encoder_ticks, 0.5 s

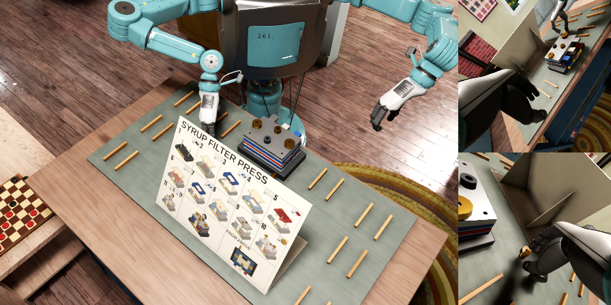R joints 123 56 -121 130 51 -76 101, 500 -254 90, 0 0 -100, 95 -32 0, 29, tips 15 25 125, 23 69 125, 7 69 125. L joints 104 42 -74 71 107 -76 -37, 620 219 210, 0 0 -100, -41 91 0, 34, tips 15 -22 124, 21 -71 125, 4 -71 125. Torso joints 202. Base. Camera 1297 -248 1012, -61 3 -79, 10 99 -3
3445,2685,676,3528,2630,1183,3197,29,15,25,125,23,69,125,7,69,125,3231,2530,1204,2861,3268,1183,1632,34,15,-22,124,21,-71,125,4,-71,125,202,0,0,2048

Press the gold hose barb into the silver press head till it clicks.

3392,2665,650,3472,2571,1233,3210,29,15,25,125,23,69,125,7,69,125,3230,2530,1204,2860,3268,1184,1631,34,15,-22,124,21,-71,125,4,-71,125,203,0,0,2048
